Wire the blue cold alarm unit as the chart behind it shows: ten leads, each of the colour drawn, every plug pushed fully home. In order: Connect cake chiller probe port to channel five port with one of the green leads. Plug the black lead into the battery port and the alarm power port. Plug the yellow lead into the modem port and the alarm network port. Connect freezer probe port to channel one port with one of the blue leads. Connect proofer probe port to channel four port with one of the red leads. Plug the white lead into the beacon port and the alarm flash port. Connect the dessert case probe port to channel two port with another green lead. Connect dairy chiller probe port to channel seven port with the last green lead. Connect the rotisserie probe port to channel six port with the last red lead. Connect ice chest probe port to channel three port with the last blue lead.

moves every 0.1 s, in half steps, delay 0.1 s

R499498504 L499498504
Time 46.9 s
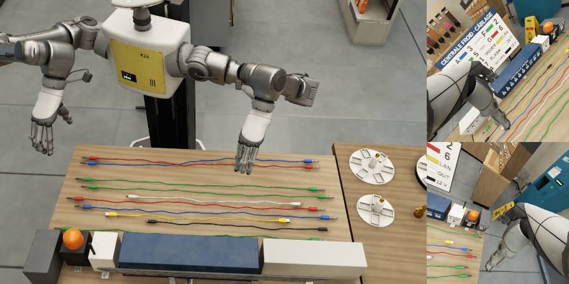C549 R397722445500600500466500406104t509490633i525612635m507613635r489613631e334698513 L534733441500600500534500594104t509510633i525388635m506387635r489387631e586737517

B498504503
B494513512
B489525523
B484536533
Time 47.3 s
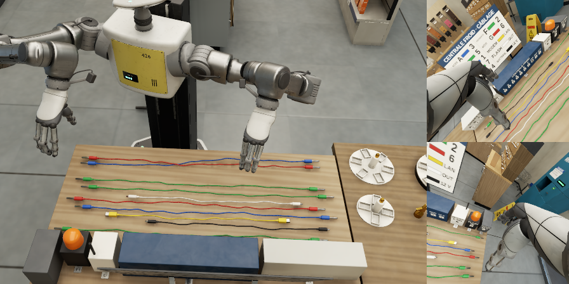C549 R403723444501600500468500405104t509490633i525612635m507613635r489613631e338698511 L540732443501600500532499595104t509510633i525388635m506387635r489387631e590738520

B479546541
B476552547
B474554550
B474554551
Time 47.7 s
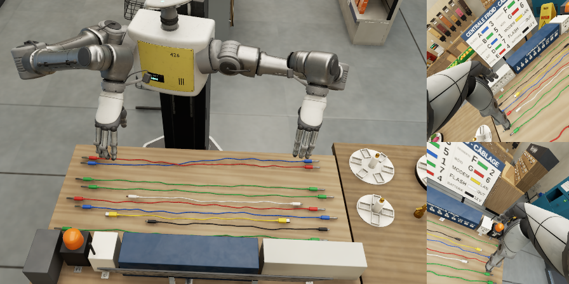C549 R447722443500600500481500402104t509490633i525612635m507613635r489613631e369698501 L582733459500600500519500598104t509510633i525388635m506387635r489387631e618738539

B476551547
B479545542
B483536534
B488525524
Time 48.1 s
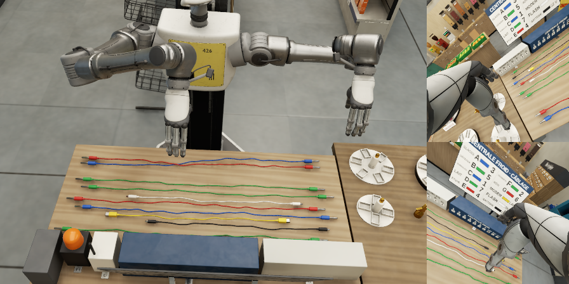C549 R491722447499600500495500400104t509490633i525612635m507613635r489613631e406698494 L622733482499600500506500600104t509510633i525388635m506387635r489387631e648737567

B494513512
hold
hold
hold
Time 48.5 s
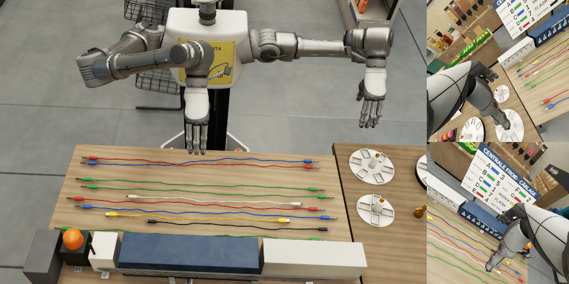C549 R499722449500600500498500400104t509490633i525612635m507613635r489613631e418698493 L630733488500600500502500600104t509510633i525388635m506387635r489387631e656737577

hold
hold
hold
hold
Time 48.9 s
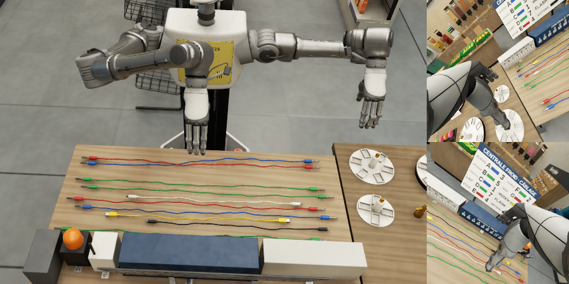C549 R500722449500600500498500400104t509490633i525612635m507613635r489613631e419698493 L631733488500600500502500600104t509510633i525388635m506387635r489387631e656738577

hold
hold
hold
R499494504 L500494503
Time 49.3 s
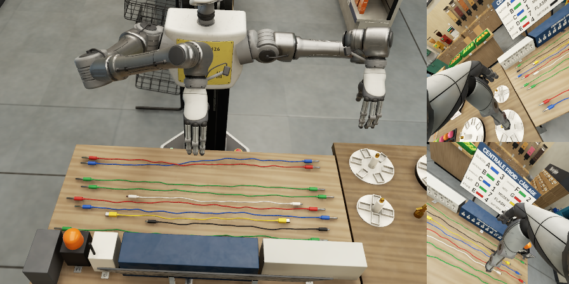C549 R499722449500600500498500400104t509490633i525612635m507613635r489613631e419698493 L630733488500600500502500600104t509510633i525388635m506387635r489387631e656737577

R497484503e504486498 L497484503e500484500
R496470502e503472497 L497468503e500468500
R497456503e504460498 L497454503e500456500
R497448503e506454500 L497448503e500450497
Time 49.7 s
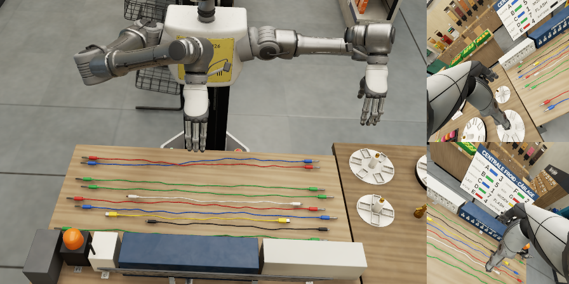C549 R499718449500600500498500400104t509490633i525612635m507613635r489613631e419695493 L630728488500600500502500600104t509510633i525388635m506387635r489387631e656734577

R497446503e506452500 L497446503e500448497
R497450503e504454498 L497448503e500450497
R499452502e504458498 L497452503e500452500
R499456502e504460498 L499456502e500454500
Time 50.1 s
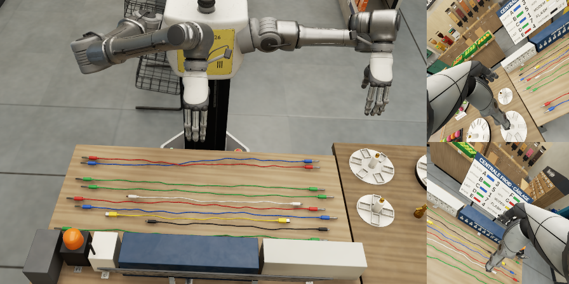C549 R499706449500600500498500400104t509490633i525612635m507613635r489613631e419684493 L630717488500600500502500600104t509510633i525388635m506387635r489387631e656723577

R497458503e503460500 L499458502e500456500
R497460503e501462498 L497460503e500460500
R497458503e503460497 L497456503e500458500
R497456503e504460498 L497454503e500456500
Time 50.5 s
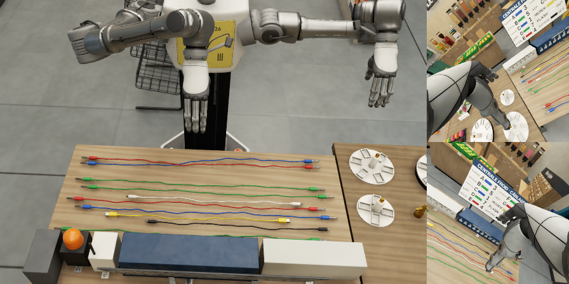C549 R500698449500600500498500400104t509490633i525612635m507613635r489613631e419675493 L630709488500600500502500600104t509510633i525388635m506387635r489387631e656714577

R497462503e503464497 L497462503e500460500
R497476503e501474496 L497476503e502472501
hold
hold
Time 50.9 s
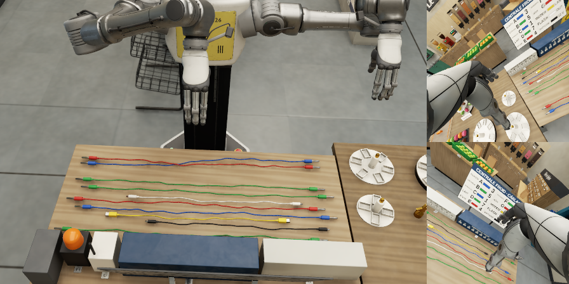C549 R500691449500600500498500400104t509490633i525612635m507613635r489613631e419667493 L630701488500600500502500600104t509510633i525388635m506387635r489387631e656706577

hold
hold
hold
E497500
E479502
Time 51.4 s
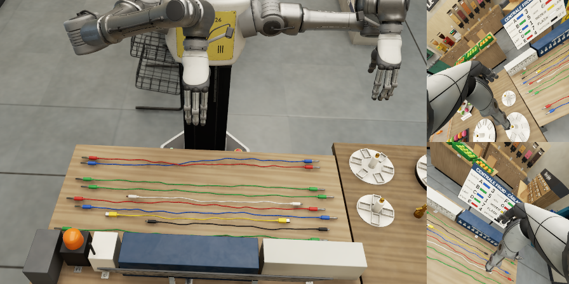C549 R500691449500600500498500400104t509490633i525612635m507613635r489613631e419667493 L630702488500600500502500600104t509510633i525388635m506387635r489387631e656706577

E449504
E416507
E392509
E383510
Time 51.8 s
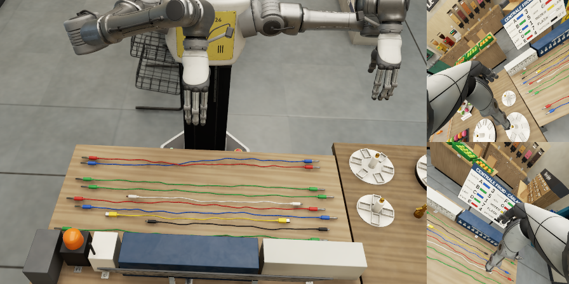C549 R500691449500600500498500400104t509490633i525612635m507613635r489613631e419667493 L630702488500600500502500600104t509510633i525388635m506387635r489387631e656706577

L497496503 E392509
E418507
hold
hold
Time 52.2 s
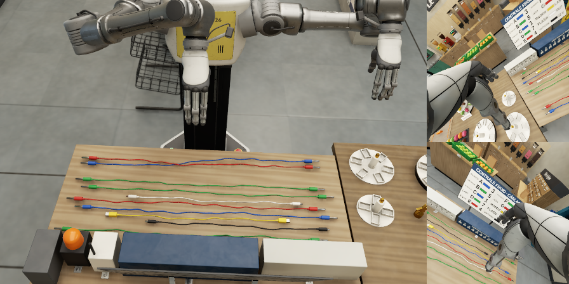C549 R500691449500600500498500400104t509490633i525612635m507613635r489613631e419667493 L630701488500600500502500600104t509510633i525388635m506387635r489387631e656706577

hold
hold
hold
hold
hold
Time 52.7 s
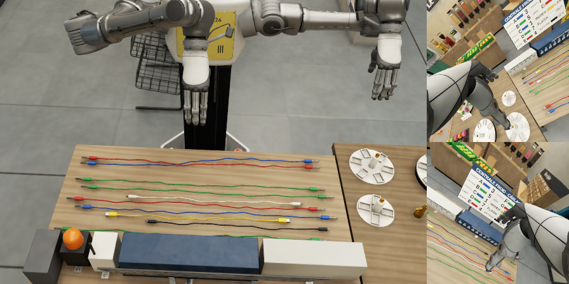C549 R500691449500600500498500400104t509490633i525612635m507613635r489613631e419667493 L630701488500600500502500600104t509510633i525388635m506387635r489387631e656706577

hold
Li498500500m499513500r500505501
Li495500500m499542489r499529498
Li493500500m500560463r499563474
Li494500500m501547448r500561447
Lm502521459r506533449
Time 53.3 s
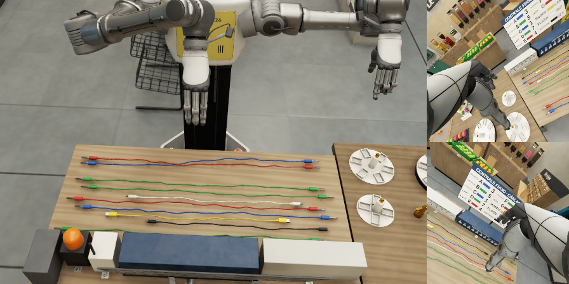C549 R500691449500600500498500400104t509490633i525612635m507613635r489613631e419667493 L630701488500600500502500600084t509510633i520387635m505432621r484424627e656706577

Lr502507469
Lr500502491
Lr500500495
hold
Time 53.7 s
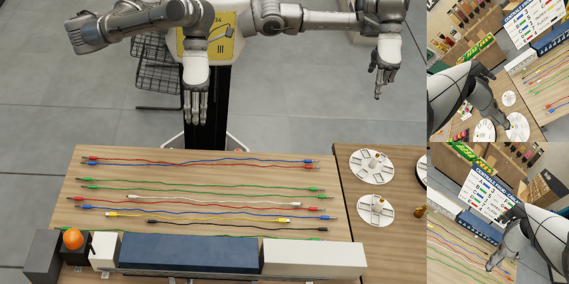C549 R500691449500600500498500400104t509490633i525612635m507613635r489613631e419667493 L630701488500600500502500600073t509510633i517388634m507453581r490457575e656706577

Ri499500500m500498500
Ri497500500m499479498r499489501
Ri494500500m498453484r499455493
Ri493500500m500442458r500437468
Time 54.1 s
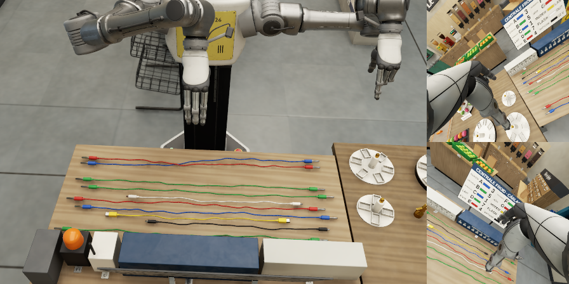C549 R500691449500600500498500400104t509490633i524612635m506611635r489613631e419667493 L630701488500600500502500600073t509510633i517388634m507453580r490457572e656706577

Rm501460454r501448444
Rm502484468r502477451
Rm501496488r501496474
Rm500499493r500500492
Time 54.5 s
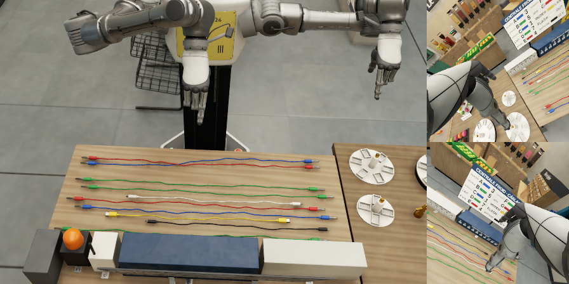C549 R500691449500600500498500400073t509490633i517611635m506548588r489543580e419667493 L630701488500600500502500600073t509510633i517388634m507453580r490457572e656706577

Rm500500495
Rt500504501i499498501r500500499 Lt501496500i500507501
R494500502t501507501i499495501 L496500502t501493501i499510501
R492502502t502510500i500491500 L496502500t501490501i499511501
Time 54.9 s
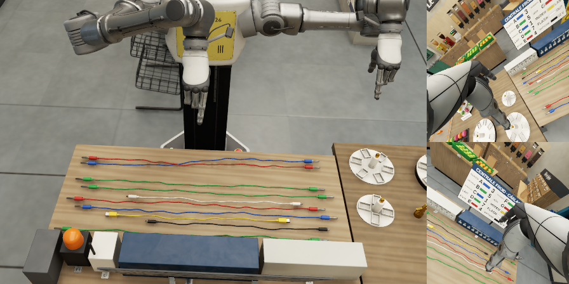C549 R500691449500600500498500400073t509490633i517610635m506547581r489543572e419667493 L630701488500600500502500600073t509510633i517388634m507453580r490457572e656706577

Rt502510500i500490500 Lt502490500i500510500
Rt501510500i500490500 Lt502489500i500510500
Rt502510500i500491500 Lt501490500i500511500
Rt502510500i500490500 Lt502491500i500511500
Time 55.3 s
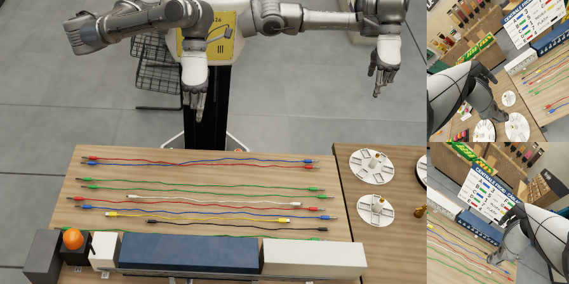C549 R499691449500600500498500400053t511504634i516598636m507547580r489543572e418667493 L630702487500600500502500600050t511496634i516405635m507453580r490457572e656706577

Rt502510500i500490500 Lt501490500i500511500
Rt502510500i500489500 Lt502490500i500511500
R496496504t502510500i500489500 L496496504t502490500i500511500
R496496506t501508500i500489500 L494494506t501492500i500511500
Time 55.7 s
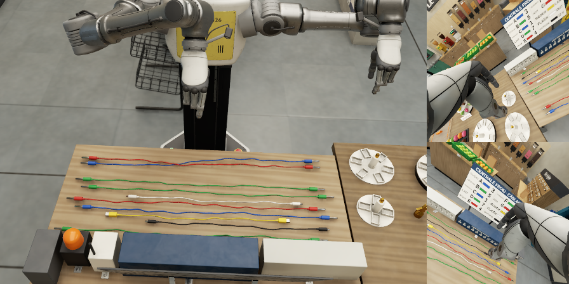C549 R499691449500600500498500400034t513516634i516585636m507547580r489543572e418667493 L630702487500600500502500600031t513484634i516419635m507453580r490457572e656706577

Rt501507500 Lt501493500i500505500
R496498504t501507500i500494499 Lt501492500i500504500
Rt500499500 Lt500500499i501504500
Rt500503499i501492498m500500499r500500498 Lt500496499i501509498m500500498r500500498
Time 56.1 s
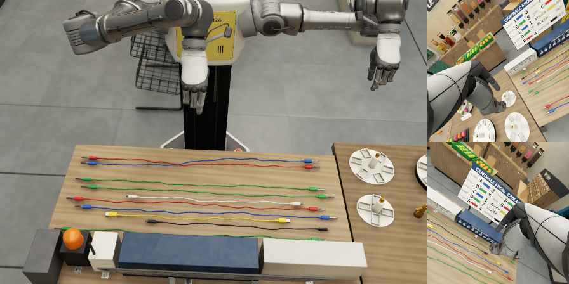C549 R499691449500600500498500400020t514525634i516575636m507547580r489543572e418667493 L630701488500600500502500600018t514475634i516428636m507453580r490457572e656706577

Rt500501500i500498500m500500501r500500499 Lt500499500i500501500m499500500r500500499
Rt501504501m500500501 L500502502t500497501
Rt500503501i499501501r500500501 L508510496500496500500t500498501m500500501r500500501
Rt500501500e504502498 L522526488500492498500t500498500i500501500e500522492
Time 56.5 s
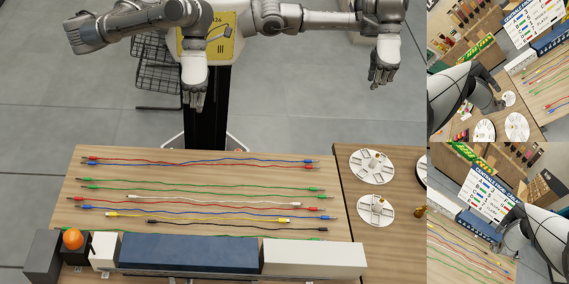C549 R499691449500600500498500400014t515528634i517570635m507547581r489543571e418667493 L630702488500600500502500600013t515472634i517432635m506453580r490457571e656706577

Rt500506498i500494499m500500498r500500499 L534544479502490498500t500498500i499499500e498540482
Rt500502500i500499500m500500499r501500500 L539564471504486496500e498550478
Ri500501500r500500501 L541582463504484494500e493560472
Rm500500501r500500501 L541598455504484490500e489572468
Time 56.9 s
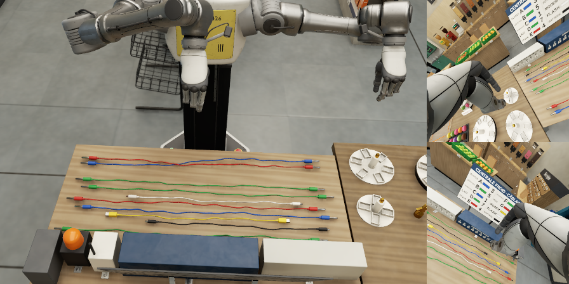C549 R499691449500600500498500400008t516532634i517567635m507547579r489543571e418667493 L637711483501600502494498600011t515469634i516431636m507453580r490457571e656714574

L533610449506484486500e483574460
L521628446508486482500e475588451
L505634440510490476500e465594439
L487638436511496470500e457594433
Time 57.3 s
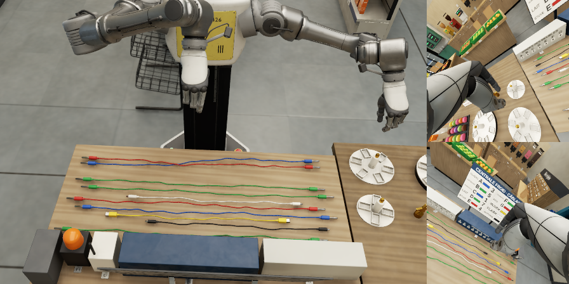C549 R499691449500600500498500400011t515531635i517570635m507547580r489543572e418667493 L645736472509599508482494598011t515469634i516430636m507453580r490457571e652730566

L467634435511502464500e447592429
L445622435509508458500e438586427
L423604436507514454500e431580427
L403584440503518454500e427572429
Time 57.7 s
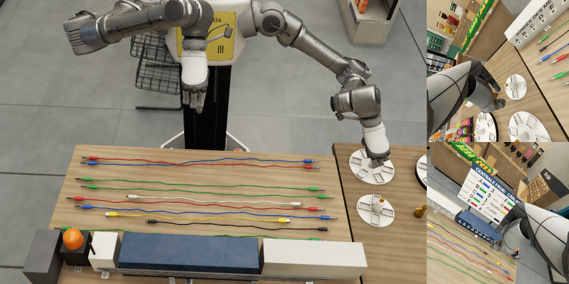C549 R499691449500600500498500400011t515531635i517570635m507547580r489543572e418667493 L640765458534593517481489598011t515469634i516430636m507453580r490457571e641750551

L389562444499522454500e425560434
L383542450497524456500e427550439
L383524458495524460500e431540445
L389512466491522464500e439530453
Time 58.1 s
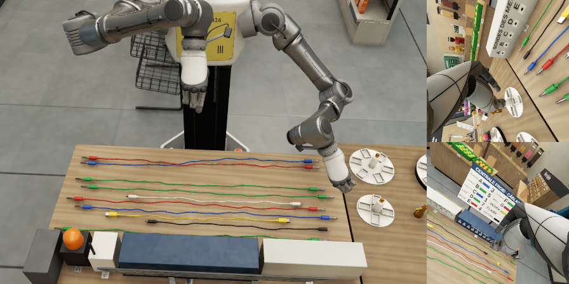C549 R499691449500600500498500400011t515531635i517570635m507547580r489543572e418667493 L619779444565575510492493599011t515469634i516430636m507453580r490457571e625763537

L401502476491520470500e447522463
L422496486494516478500
L446496493494512486500
L472498497
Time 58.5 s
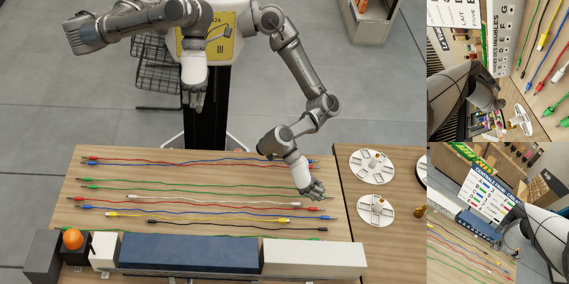C549 R499691449500600500498500400011t515531635i517570635m507547580r489543572e418667493 L598780438581558496506499600011t515469634i516430636m507453580r490457571e614768529

L492498500500502498500
hold
hold
L498498502
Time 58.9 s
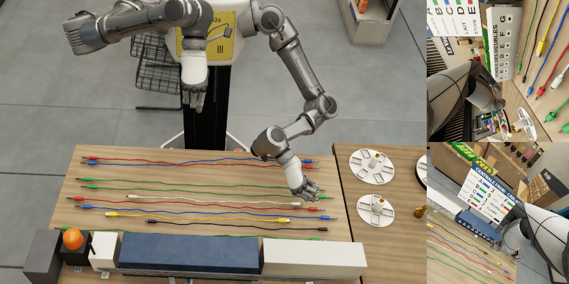C549 R499691449500600500498500400011t515531635i517570635m507547580r489543572e418667493 L595779437583556493509500600011t515469634i516430636m507453580r490457571e613769528

hold
R502500502500500496500
R510506504502498490500
R520512504504498484500e496514496
R530516503506498476500e494520494
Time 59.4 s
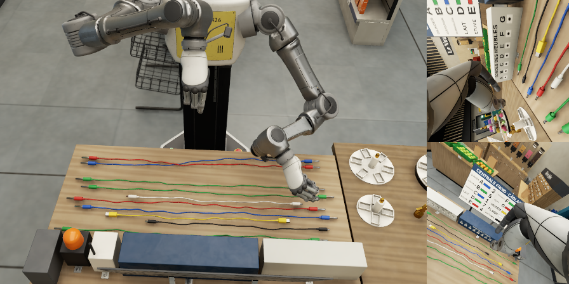C549 R500691449502600500498500400011t515531635i517570635m507547580r489543572e418668492 L595780437583556493509500600011t515469634i516430636m507453580r490457571e612769528

R538520507509498468500e490532492
R548520511513498460500e488540490
R554518513515500450500e484546490
R560512517519500442500e482554490
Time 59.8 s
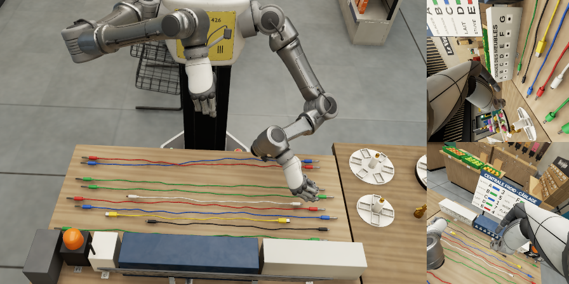C549 R510696450526596508501508400011t515531635i517570635m507547580r489543572e416673491 L595780437583556493509500600011t515469634i516430636m507453580r490457571e612769528

R562504521527502435500e478560492
R560490521533506429500e480566492
R556476519538510421500e478572494
R546462515546512415500e474578499
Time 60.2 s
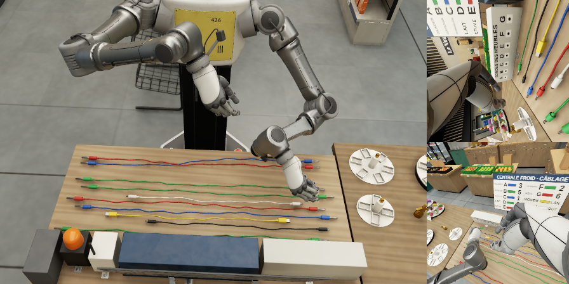C549 R526696454566572522506525403011t515531635i517570635m507547580r489543572e412684490 L595780437583556493509500600011t515469634i516430636m507453580r490457571e612769528

R528448507554516411500e470586503
R508436492560518409500e472586505
R484428476566520405500e472592511
R455428457572522401500e474598515
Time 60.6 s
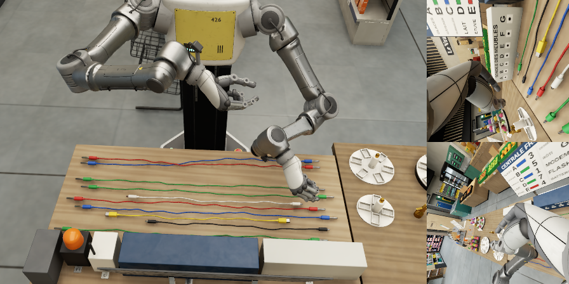C549 R534685456594516529518549415011t515531635i517570635m507547580r489543572e406700490 L595779437583556493509500600011t515469634i516430636m507453580r490457571e612768528

R425436436578524398500e472596521
R396454418580524398500e471596527
R370478405580526396500
R346510397580528394500
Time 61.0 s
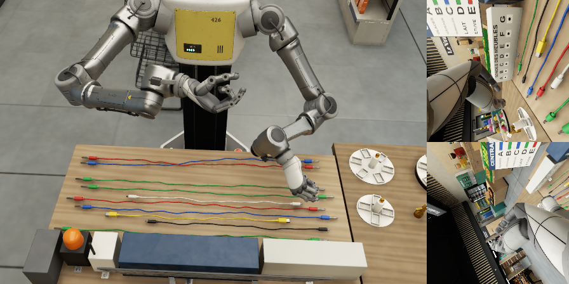C549 R519666440574433494554564446011t515531635i517570635m507547580r489543572e399718494 L595780437583556493509500600011t515469634i516430636m507453580r490457571e613769528

R326544398576530394500
R314580404572534397500e483594544
R308612420570538399500e481580546
R309638442564542401500e483576548
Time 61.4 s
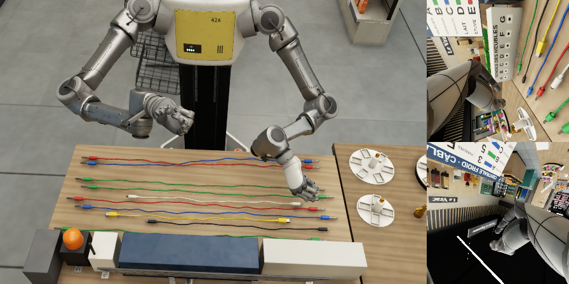C549 R485672418514418444583540461011t515531635i517570635m507547580r489543572e393736503 L595780437583556493509500600011t515469634i516430636m507453580r490457571e613769528

R315662464558546405500e487572548
R328674490552550413500e489564548
R344678515546552419500e491558548
R359676539541556427500e491552548
